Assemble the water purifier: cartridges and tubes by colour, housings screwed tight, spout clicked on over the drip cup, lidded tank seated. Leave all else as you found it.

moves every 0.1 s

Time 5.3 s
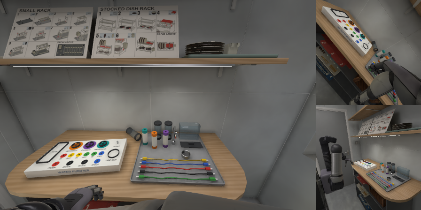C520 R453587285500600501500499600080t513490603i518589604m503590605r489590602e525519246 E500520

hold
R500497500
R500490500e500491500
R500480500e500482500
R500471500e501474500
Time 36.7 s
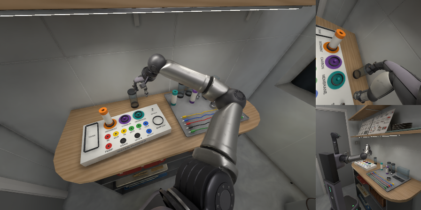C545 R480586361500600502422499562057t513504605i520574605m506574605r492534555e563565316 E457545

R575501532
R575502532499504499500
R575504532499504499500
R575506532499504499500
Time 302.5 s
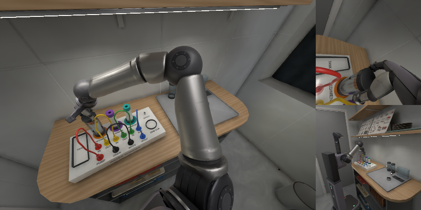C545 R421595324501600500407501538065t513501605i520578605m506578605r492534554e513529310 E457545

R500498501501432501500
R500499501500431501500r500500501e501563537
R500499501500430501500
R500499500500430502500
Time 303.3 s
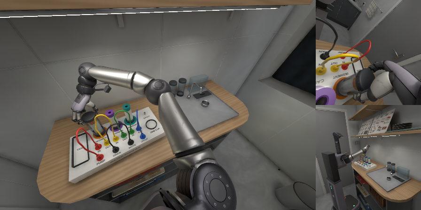C545 R421595325500600501458501409058t513504605i520574605m506575605r492534555e500557322 E457545

R500499497499457500500t500504500i500497500m500496500
R501499498500478500500t500506500i500497500
Rt501521498i499490499m499491498r500500498
Rt502536492i499483498m499484496
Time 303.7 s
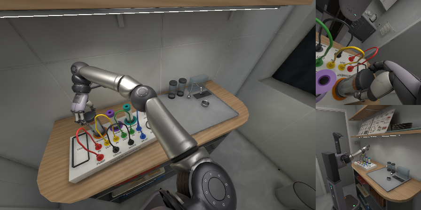C545 R422595325500600500485500401051t513507605i519571605m505572605r492534554e488560316 E457545

Rt502536492i499482498m500482496r500500497
Rt501531493i499484498m500484496
Rt500522497i499488499m501488498r500500498
Rt500516498i499491500m501491499r500500498
Rt499511499i499494500m501493499r500500498
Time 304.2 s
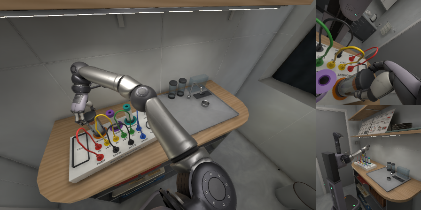C545 R422595325500600500484500401051t513507605i520571605m505572605r492534551e488560316 E457545

R500498499500506500500t499507500i500496500m500496500r500500498
R500499499500526500500t499505500i500497500r500501498e531498517
R500499499500547500500m500497500
R501499499500562500500t500508500i499496500m500495500r500501500
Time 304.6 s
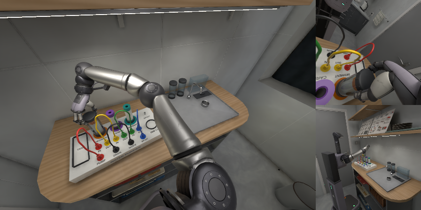C545 R421595325501600501457501410053t512506605i521571605m505572606r492535549e494559320 E457545

R501499499500569501500t501512500i499494500m500493499r500501500e567482518
R500499499499571501500t501514499i499492499m500491498r500501499
R500499499499571501500t502514499
R500499499499570501500i498491499r500501498
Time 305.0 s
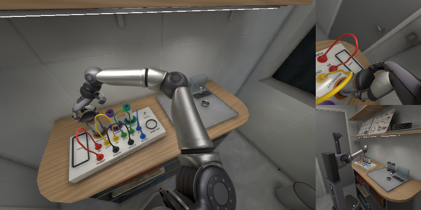C545 R421595325502600501406502466051t512507605i521571605m505572605r492536548e513552324 E457545

R501499499499569501500t502513499i498492500m500492499e518447476
R501499498500568501500t501511499i498493500m500493499
R501499499500567501500t501510499i499494500m500494499
R501499499500568501500t501509499m500493499e470442442
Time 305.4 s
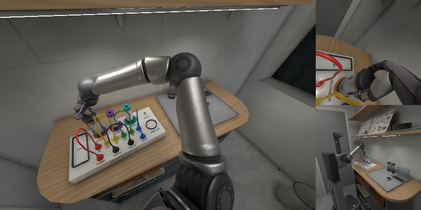C545 R421595324501600499408502538052t512508604i520571605m505573605r492537547e516534314 E457545

R502499500501570501500t501506500i499495500m500495500
R502499501501572500500t501502500i500498500m500498500e452467441
R502499501502568500500t500499500i500501500m500501500
R502499500502548500500t500497500i500501500m500502500
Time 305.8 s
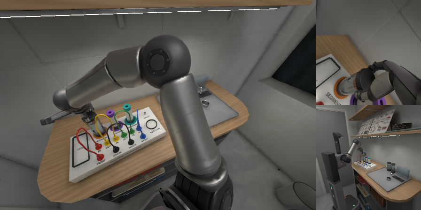C545 R421595325500600499459501591054t512507604i521573605m505574606r492537547e503521296 E457545

R502499500502521500500t500496500i499503500m500503500
R501499500501485500500t500496500i499504500m500504500e512501510
R501499500500458500500t500496500i499504500r500499504
R501499499500440500500t500497500r500497505
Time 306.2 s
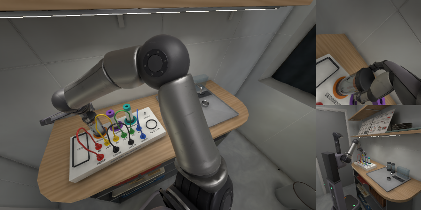C545 R421595325501600500447501584063t512502604i520578605m505578606r492536549e502521295 E457545

R500499498500433501500i500501500r500498505e549531557
R500499499500432501500r500499504
R500499500501432501500r500500504
R500498501501432501500
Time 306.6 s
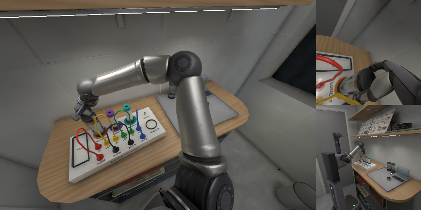C545 R421595324502600500403502526065t512501604i520578605m505578606r492534554e515533313 E457545

R500498501501431502500
R500499500500430502500
R500499500500430502500
R500499499500429501500e457539506
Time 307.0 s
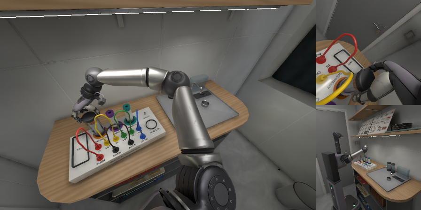C545 R421595325501600500412501452065t512501604i520578605m505578606r492534555e514551323 E457545

R500499499500429501500t500503500i500497500m500497500
R500500498500429501500t500505500i500495500m500495500
R500500498499432501500
R500499498499450501500t500501500i500499500m500500499
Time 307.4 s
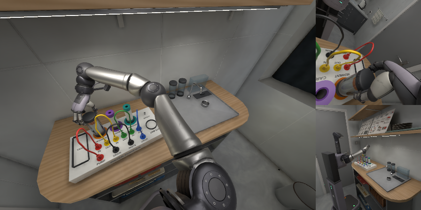C545 R421596325500600500470500405056t512505604i520574605m505574606r492534555e495559320 E457545

Rt501510500i500496500m500496499r500500499
Rt501525497i499488499m500488498r500500498
Rt503539490i499480498m500481496r500500497
R501499498t502534492i499484498m500485497
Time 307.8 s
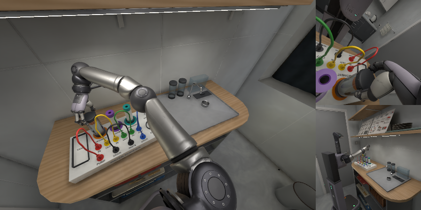C545 R421595325500600499485499401050t513508605i520571605m505572605r492534553e487561316 E457545

Rt501524496i499489499m500489498r500500498
Rt501514499i499494500m500494500r500500498
Rt501510499i500496500m500496500r500500498
R500499498501510500500t501506500i500499500m500498500r500500498
R500499498501531499500t500504500i500499500m500499500r500500498
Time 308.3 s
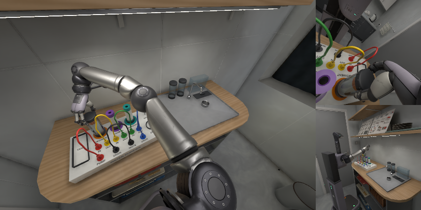C545 R422595325500600500481500402053t513506605i520572605m505572605r492534550e488560316 E457545

R501499499501551499500t500503500i500500501r500501498e557492526
R501499499500564500500t501507500i500499500r500501499
R501500499500569501500t501511500i499496500m500496500
R500499498500571501500t503518499i499491500m500491499
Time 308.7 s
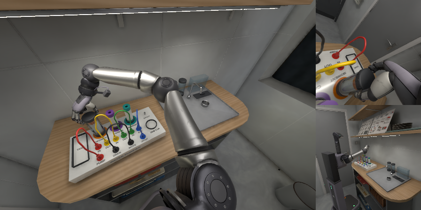C545 R421595325501600501424502435052t512508605i520573605m505573605r492535549e506556324 E457545

R500499498500571501500t503522497i499488499m500488498r500501499
R500500498499570501500t502519497i499489499m500489498e530454485
R499500498499568501500t502518497i499489499m500489498
R500500498500567501500t502515498i499491499m500491499r500500499
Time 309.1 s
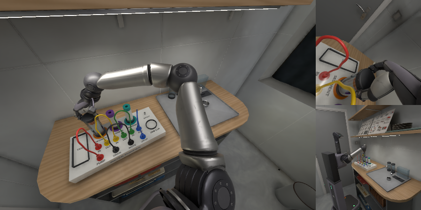C545 R421596324501600500400501506051t512508604i520572605m505572605r492536548e517543320 E457545

R500500498500567500500t502510500i499494500m500494500
R501500499501569500500t503507500i499496500m500496500
R501500500501571500500t502504500i499497500m500497500
R502499501502572500500t501501500i500499500m500498500
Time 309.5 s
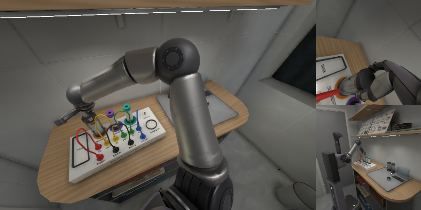C545 R421596324501600498431502572053t512508604i520573605m505574605r492536547e508524302 E457545

R502499501502565500500t500499500i501500500m500499500
Rt500497500i500501500m500501500
R501499501502513500500t500496500i500502500m500503500
R501499500501479500500t500493500i499504500m500505500r500500501e516502515
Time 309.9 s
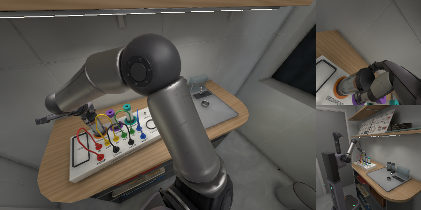C545 R421596325500600500467500594058t512505605i521575605m505576605r492536547e497520289 E457545

R501499500501454500500i499504500r500499504
R501499499500438500500i500502500m500501500
R500499499500432501500t501499500r500499505
R499498499500431501500r500499504
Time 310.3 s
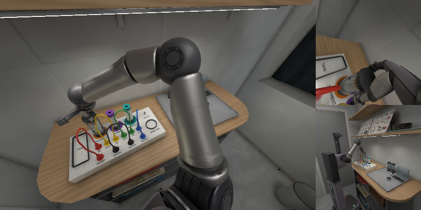C545 R421596324501600499417501556065t512500605i520578605m505578605r492534552e509523302 E457545

R500498500501432501500r500499504
R500498501501432501500
R501499501501431501500
R501499501500430502500e487560529
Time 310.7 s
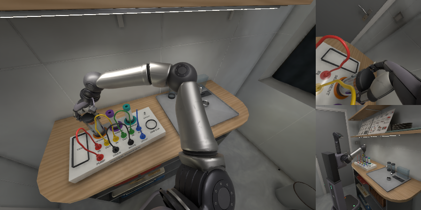C545 R421596324502600500401502484065t512500605i520578605m505578605r492534555e517542320 E457545

R500499500500429502500
R500499499500429502500
R499499498500429501500t500505500i500494500m500495500
R500499498500429501500
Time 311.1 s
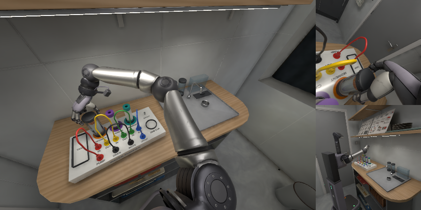C545 R421595325501600501440501420060t513503605i520575605m505576605r492534555e505556323 E457545

R500499498499434501500i500494500m500495500
R501499498499454501500t500501500i500499500m501500500
R501499498t501511500i499494500m500495499r500500499
Rt501526497i499487499m500488498r500500498
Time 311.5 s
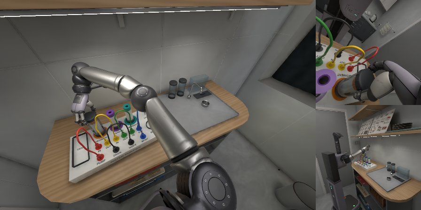C545 R422595325500600499485499401053t513506605i520571605m505572605r492534555e488560316 E457545

Rt502538491i498481498m500482496r500500497
Rt502532493i499484498m500485497
Rt502527495i499485499m500486498r500500498
Rt501520497i499489499m500490498r500500498
Rt500514499i499492500m500493500r500500498
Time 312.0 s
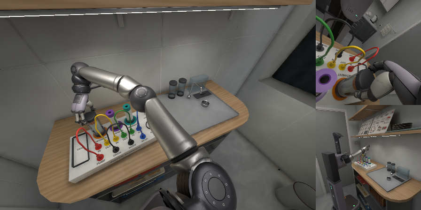C545 R422595325500600500486500401051t513507605i520570605m505571605r492534551e487560316 E457545

R500499499501514500500t500509500i500495500m500495500r500500498
R500499499501535499500t500507500i500496500m500496500r500500498e540495521
R500499499501555499500t500506500i500497500m500497500r500501499
R501499499500566500500t500507500
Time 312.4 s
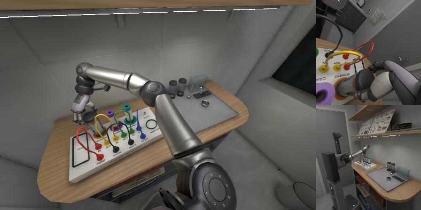C545 R421596325501600501451502413053t512506605i521571606m505572605r492534549e496559321 E457545

R501500499500570501500t501512499i499494499m500494499r500501499
R501500499500571501500t502515499i499492500m500492499
R500500499499571501500t502516498i499490499m500490498e543462493
R500500499499570501500t502514499i499491500m500491499r499501499
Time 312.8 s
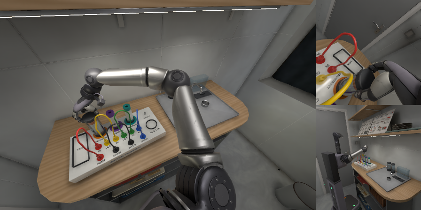C545 R421596325502600501404502472051t512508605i521571605m505572605r492535548e514550323 E457545

R500500498499569501500t502510499i499493499m500493499
R500500498500568501500t502507500i499495500m500495500
R501500499500568501500t502505500i499496500m500496500
R502500500501570500500t502504500i499497500m500497500r500500501
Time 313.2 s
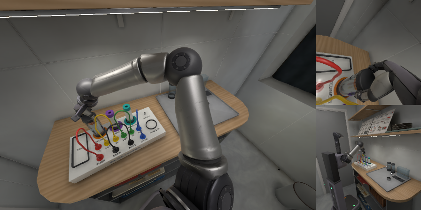C545 R421596324501600499410501544053t512507604i520571605m505573605r491536547e514530310 E457545

R502500501501571500500t502502500i499498500m500498500e450456425
R502499501502572500500t501500500i500499500m500499500r500500499
R502499501502561500500t500498500i501500500m500500499r500500499
R502499500502538500500t499497500i500501500m500502500
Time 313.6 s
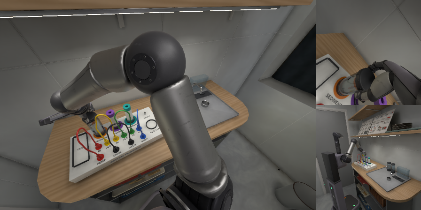C545 R421596325500600499463501593055t512506604i521573605m506574605r491536547e499519289 E457545

R501499500501507500500t499496500i499503500m500503500
R501499500501476500500t500495500i499505500m500505500r500499502e520500519
R501499500500453500500i499505500m500503500r500499504
R501499499500441500500i500502500m500501500r501498505
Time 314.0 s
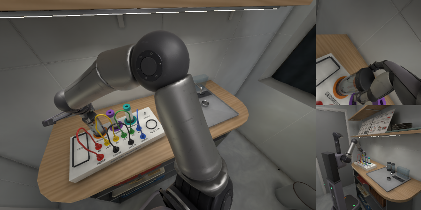C545 R421596325501600500443501582065t512501605i520578605m506578605r491535550e500519291 E457545

R500499498500436501500r501499505
R499499498500436501500r500499504
R500499499500436501500r500500503
R500498501501436501500
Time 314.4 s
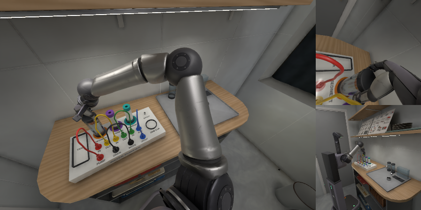C545 R421596324502600500403502525065t512501604i520578605m506578605r492534555e514530311 E457545

R501498502501435501500i499500500
R501498501501435502500
R500499500500434501500
R500499499500434501500e465542510
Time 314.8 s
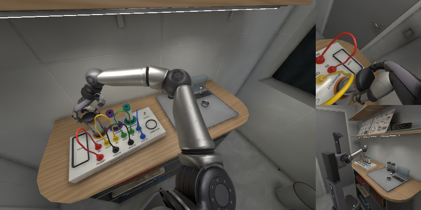C545 R421596325502600501410502456065t512501604i520578605m506578605r492534555e514549323 E457545

R499500498500434501500t500505500i500495500m500495500
R500500498500435501500
R500500498499444501500t500505500i500495500m500495500
R500499498499464501500t500505500i500495500m500495500
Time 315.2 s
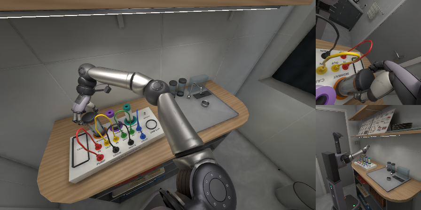C545 R421596325501600500458500409055t512505604i520573605m506573605r492534555e499558322 E457545

Rt500505500i500495500m499500500
Rt499500500i500495500m500501500
Rt500514499i500494500m500493499r500500499
Rt501530495i499486499m500484497r500500498
Rt503544487i499478496m499479494
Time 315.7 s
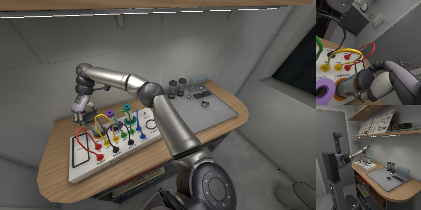C545 R421596325500600500466500406051t513507604i520570605m505571605r492534554e494559320 E457545

Rr500500498
R500499499501502500500t503543486i498477496m500478494r500500498
R500499499501517500500r500500498
R500499499500536500500r500500498
R500499499500552500500e552486514
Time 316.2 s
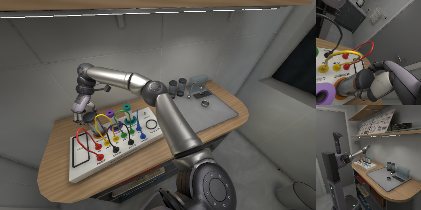C545 R421596325500600501453501412050t513508605i520570605m506571605r492534551e499558322 E457545

R500500499500560500500r500500498
R500500499500562500500
R500500499499562501500t504542486i498476495r500500498
R500500499499553501500e527467490
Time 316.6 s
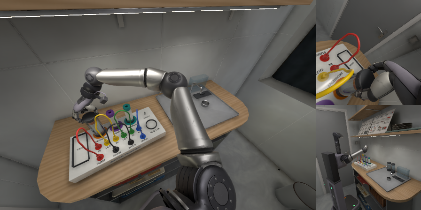C545 R421596325501600501409501459050t513508605i520570605m506571605r492534549e514550323 E457545

R501500499499542501500
R501500499500533500500r500501499
R501500499500529500500
R501500500500528500500
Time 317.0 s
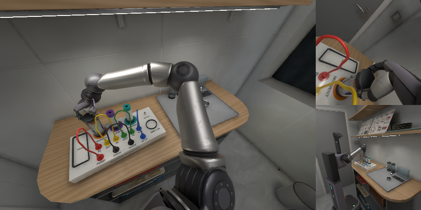C545 R421596325500600500400500501050t512509605i520570605m506571605r492535548e518541319 E457545

R501500500500528500500e495472480
R501500500500528499500t506542486m499477494r500501499
R501500500500528499500
R501500501500528499500
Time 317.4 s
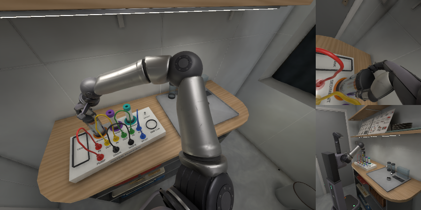C545 R421596325500600500405500530049t510509605i521570605m506572605r492536547e516532312 E457545

R502500501501528499500
R502500501501528499500t510542486
R502500501501528499500e481479469
R502500501500524500500
